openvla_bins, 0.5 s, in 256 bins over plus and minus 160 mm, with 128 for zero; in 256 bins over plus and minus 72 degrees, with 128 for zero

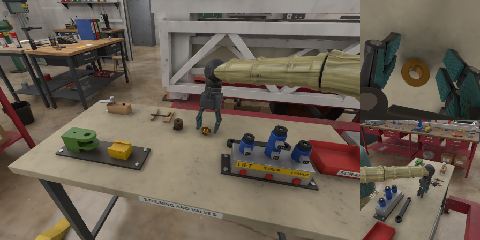R 120 26 727, -7 91 40, 92 21 -33, 62. Camera 1324, 0 -84 -54

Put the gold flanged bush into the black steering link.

128 128 128 128 128 127 73
